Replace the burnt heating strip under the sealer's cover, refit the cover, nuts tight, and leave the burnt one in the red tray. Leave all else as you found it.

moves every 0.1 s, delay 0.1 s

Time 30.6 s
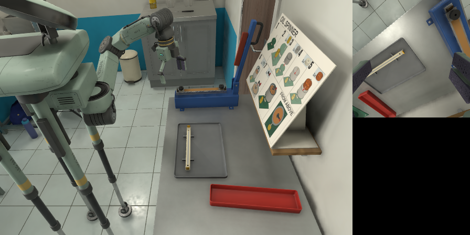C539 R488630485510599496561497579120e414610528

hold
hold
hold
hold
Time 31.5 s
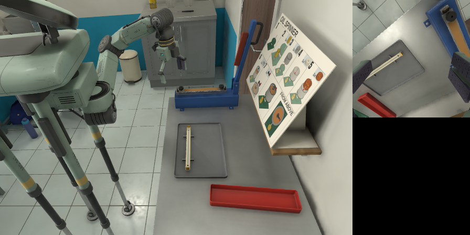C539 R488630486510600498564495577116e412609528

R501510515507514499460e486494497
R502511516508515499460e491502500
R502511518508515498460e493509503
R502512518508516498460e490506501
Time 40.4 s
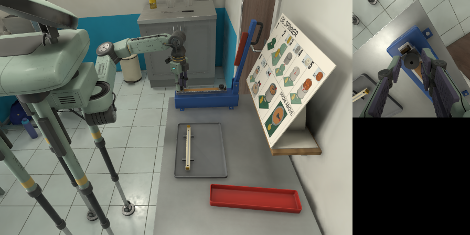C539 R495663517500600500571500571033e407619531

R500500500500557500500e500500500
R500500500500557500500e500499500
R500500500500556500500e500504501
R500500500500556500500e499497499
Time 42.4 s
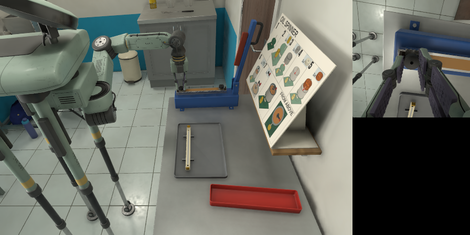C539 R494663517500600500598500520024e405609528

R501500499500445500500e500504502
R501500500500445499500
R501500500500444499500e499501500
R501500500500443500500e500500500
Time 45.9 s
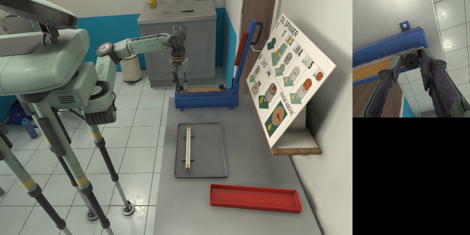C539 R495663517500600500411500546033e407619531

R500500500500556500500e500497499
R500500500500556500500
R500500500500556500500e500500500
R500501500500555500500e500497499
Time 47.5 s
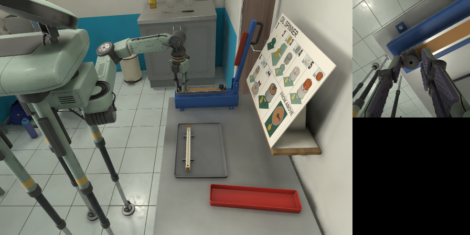C539 R495663517500600500578500438033e407619531

R500500500500555500500e499500500
R500500500500548500488e500501500
R500500500500510500500
R500500500500468500500e498492498
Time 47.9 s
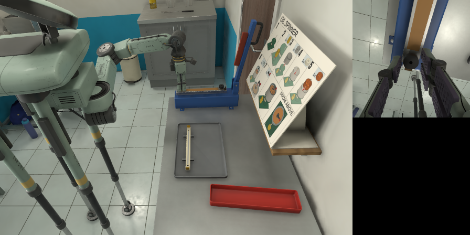C539 R495663517500600500510500401032e407620532

R500500500500448500500e496485496
R500500499500443500500e496480494
R500500499500444500500
R500500499500443500500e496480493
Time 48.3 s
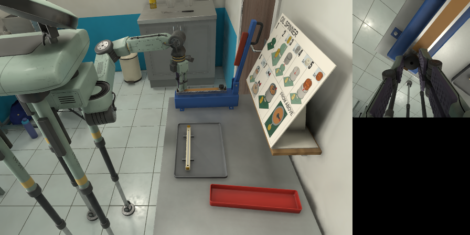C539 R495663517500600500565500424024e406615530

R500500499500444500500e498489496
R500500499500443500500
R501500499500445500500e500502501
R501500499500443500500e501503501
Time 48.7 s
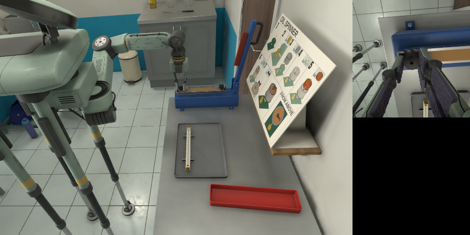C539 R494663517500600500600500498024e405610528

R501500499500444500500
R501500499500444500500e500500500
R501500500500443500500
R500500500500444499500e500502501
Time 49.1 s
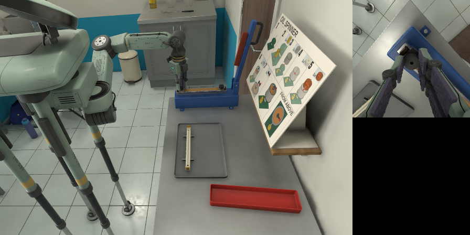C539 R494663517500600500568500573024e405610528

R500500500500444499500
R500500500500445500500e501504501
R500500500500444500500
R500500500500444500500e501500500
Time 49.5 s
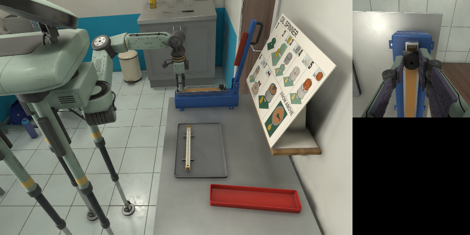C539 R495663517500600500492500600024e405610528

R500500500500443500500e501499500
R500500500500444500500e501503501
R500500500500444500500e500500500
R500500500500444500500e500497499
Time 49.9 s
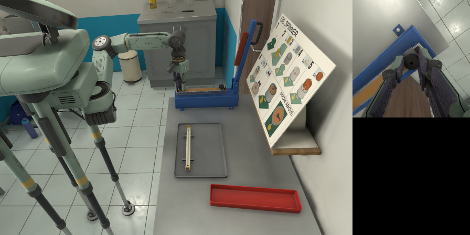C539 R495663517500600500421500561024e405610528

R499500500500444500500e500502501
R499500500500443500500
R499500500500444500500e500502501
R499500500500443500500
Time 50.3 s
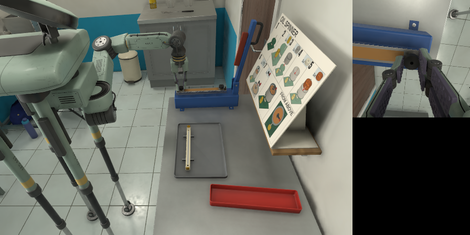C539 R495663517500600500401500483024e405609528

R499500499500444500500
R499500499500448500500e499496498
R499500499500466500500
hold
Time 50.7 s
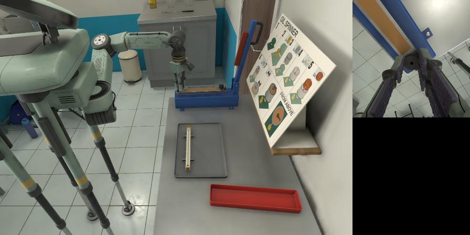C539 R495663517500600500444500417024e405608528

hold
hold
R500500500500500500500
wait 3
R500500499500524500510
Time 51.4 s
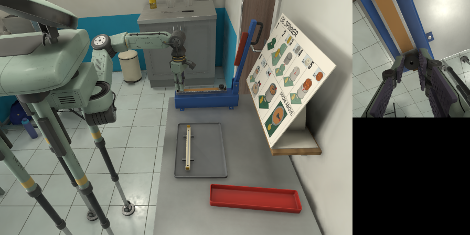C539 R495663517500600500455500411024e405608527

R499500499500547500509
R499500499500555500500e502519507
R499500499500557500500
R499500499500557501500e504516505
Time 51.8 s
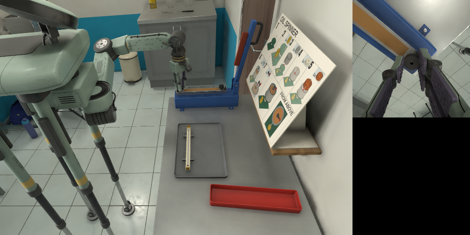C539 R495663517500600500415501447024e406614530

R499500499500557501500
R500500500500557500500e501503501
R500500500499555500500e500497499
R500500500500556500500e501501500
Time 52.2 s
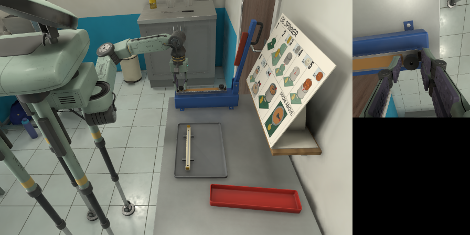C539 R495663517500600500404500528033e407619531

R500500500500556500500e500500500
R500500500500555500500e501503501
R500500500500557500500e500499500
R500500500500556500500e500497499
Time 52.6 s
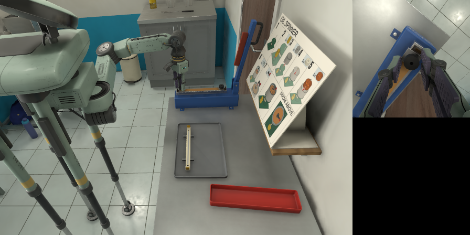C539 R495663517500600500456500590033e407619531

R500500500500556500500e501504501
R500500500500556500500e500500500
R500500500500556500500e500500500
R500500500500556500500e500497499
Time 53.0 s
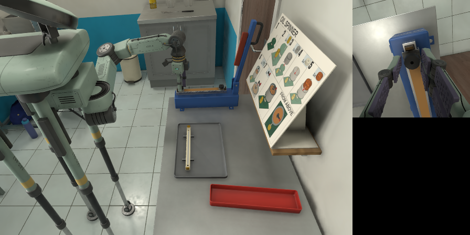C539 R495663517500600500536500593033e407619531

R500501500500556500500e500497499
R500500501500555500500e501503501
R500500500500555500500e500499500
R500500500500557500500e500500500
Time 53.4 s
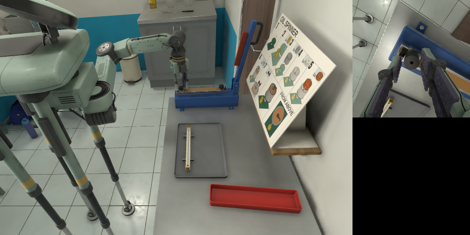C539 R495663517500600500593500537033e407619531

R500500500500556500500e500503501
R500500500500555500500e499497499
R500500500500556500500e500501500
R500500500500557500500e500500500
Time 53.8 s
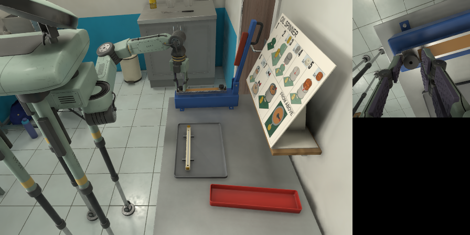C539 R495663517500600500590500456033e407619531

R500500500500557500500e499499500
R500500500500556500500e500506502
R500500500500549500488e502511503
R500500500500510500500
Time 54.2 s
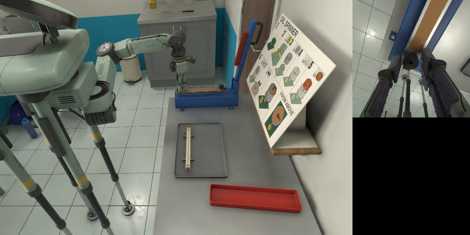C539 R495663517500600500527500404033e407620532

R500500500500469500500e497490497
R500500500500447500500
R500500499500443500500e496483495
R500500499500444500500e496480494
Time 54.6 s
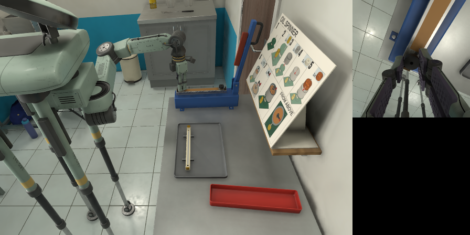C539 R495663517500600500549500413024e407618531

R500500499500444500496e496479493
R500500499500444500500
R500500499500444500500e499495498
R500500499500443500500
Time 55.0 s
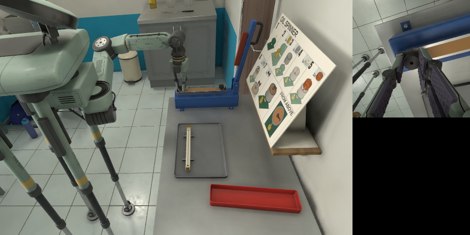C539 R494663517500600500597500477024e405610529

R501500499500445500500e500500500
R500500499500443500500
R500500500500444500500e500502501
R500500500500444500500e500503501
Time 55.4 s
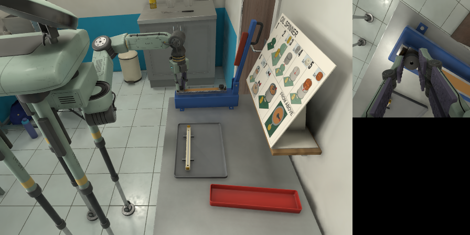C539 R495663517500600500582500557024e405609528

R500500500500443500500
R500500500500443500500e500500500
R500500500500443500500e500501501
R500500500500443500500e500504502
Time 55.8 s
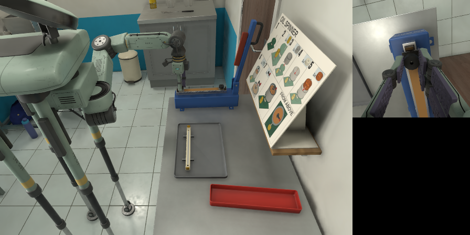C539 R495663517500600500513500599024e405609528

R500500500500443500500
R500500500500444500500e500501500
R500500500500444500500
R500500500500444500500e500503501
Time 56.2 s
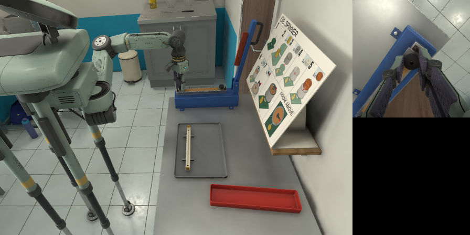C539 R495663517500600500435500576024e405610528

R499500500500444500500
R499500500500444500500e500500500
R499500500500443500500e500500500
R499500499500443500500e501505502
